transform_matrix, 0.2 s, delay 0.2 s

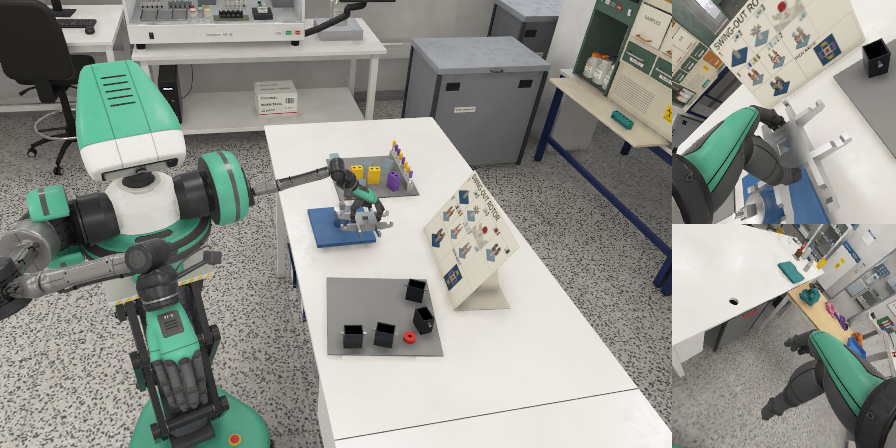R 556 -42 455, 0 0 -100, 100 0 0, 96, tips 15 -12 123, 21 106 124, 4 106 125, -13 107 122, -28 104 102. L -34 700 147, 0 0 -100, -33 -94 0, 68, tips 15 -6 125, 24 -89 126, 7 -89 126, -10 -42 56, -22 -42 51. Base. Camera 1168 -127 1245, -68 40 -61, 48 88 5
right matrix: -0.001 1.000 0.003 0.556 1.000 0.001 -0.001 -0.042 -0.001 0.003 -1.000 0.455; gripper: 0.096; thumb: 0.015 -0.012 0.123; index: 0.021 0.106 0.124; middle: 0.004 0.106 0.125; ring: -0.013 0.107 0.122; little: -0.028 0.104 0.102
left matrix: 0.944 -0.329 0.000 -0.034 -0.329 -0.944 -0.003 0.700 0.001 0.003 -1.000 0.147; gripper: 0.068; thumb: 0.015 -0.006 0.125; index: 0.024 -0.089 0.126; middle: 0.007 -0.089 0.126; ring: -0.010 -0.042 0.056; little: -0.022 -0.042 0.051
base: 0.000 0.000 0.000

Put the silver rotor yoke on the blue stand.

right matrix: 0.000 1.000 0.003 0.556 1.000 0.000 0.000 -0.044 0.000 0.003 -1.000 0.454
left matrix: 0.954 -0.299 -0.002 -0.131 -0.299 -0.954 -0.003 0.697 -0.001 0.003 -1.000 0.173; gripper: 0.053; thumb: 0.016 -0.029 0.123; index: 0.023 -0.078 0.126; middle: 0.006 -0.077 0.124
